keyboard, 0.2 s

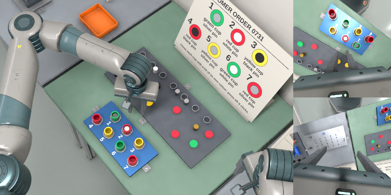R 280 1051 241, 0 100 0, -30 0 96, 128. L -22 1198 560, -1 100 -1, -99 0 17, 32. Camera 1267, 1 89 45, 100 -1 0

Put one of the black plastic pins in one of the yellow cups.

L> d25 w41
